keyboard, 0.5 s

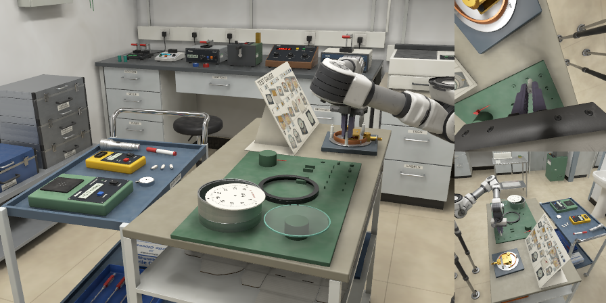R 388 515 1551, 0 100 -1, 83 0 -56, 10. Base. Camera 632, -1 35 94, 100 2 0

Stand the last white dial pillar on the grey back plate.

> d57 r5 w91 q1 x10
